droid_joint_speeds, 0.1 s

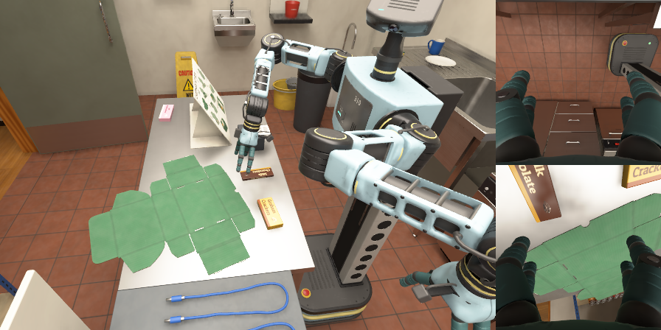R joints 97 44 -113 119 72 -59 -6, 444 -96 123, 24 18 -95, 4 98 20, 112, tips 19 -66 131, 19 66 131, -19 66 131, -19 -66 131. L joints 102 10 74 111 74 99 145, 183 574 310, 0 0 -100, 0 -100 0, 112, tips 19 66 131, 19 -66 131, -19 -66 131, -19 66 131. Torso joints 777. Base. Camera 548 727 834, -11 -74 -66, -99 13 2

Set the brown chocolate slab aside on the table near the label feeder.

[-0.07, 0.12, 0.15, 0.14, 0.34, -0.54, -0.44, 0.00, 0.000, 0.000, 0.000, 0.000, 0.000, 0.000, 0.000, 0.000, 0.000, 0.000, 0.000, 0.000, 0.05, 0.01, -0.08, -0.05, -0.06, 0.06, 0.01, 0.00, 0.000, 0.000, 0.000, 0.000, 0.000, 0.000, 0.000, 0.000, 0.000, 0.000, 0.000, 0.000, -0.035, 0.000, 0.000, 0.00]
